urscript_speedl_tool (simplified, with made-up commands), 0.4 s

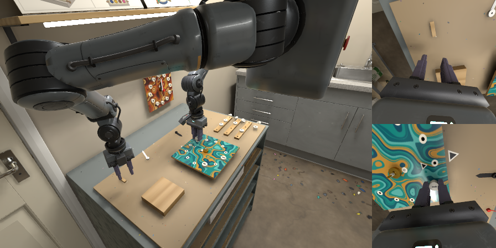R 21 562 784, 0 100 0, -76 0 65, 23. L -277 530 522, 0 100 0, 85 0 52, 36. Base. Camera 633, -4 52 85, 100 7 0

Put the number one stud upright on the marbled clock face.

right: speedl(in_tool([0.002, 0.001, 0.021, 0.00, 0.00, -0.38]), a=5)
right: rq_move(255)
left: speedl(in_tool([0.000, 0.000, 0.000, 0.00, 0.00, 0.00]), a=5)
left: rq_move(157)
set_base([0.000, 0.000, 0.000])
